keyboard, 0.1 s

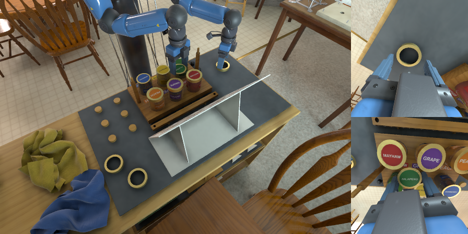R -5 574 636, 2 100 -1, -69 0 -72, 64. L 224 672 784, -1 100 0, -44 0 -90, 84. Base. Camera 723, -3 84 55, 100 4 0

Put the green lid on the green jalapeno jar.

R> d3 f4 w20 x4 L> d1
